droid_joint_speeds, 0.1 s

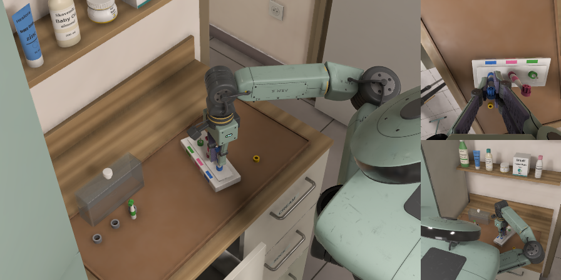R joints 72 110 -73 119 -65 94 -19, 613 -55 87, 0 0 -100, 94 -35 1, 10. Torso joints 618. Base. Camera -41 720 1260, 45 -51 -74, -75 -66 0

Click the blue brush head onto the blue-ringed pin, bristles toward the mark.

[-0.01, -0.03, -0.06, 0.04, -0.05, -0.05, 0.02, 1.00, -0.001, 0.000, 0.000, 0.00]
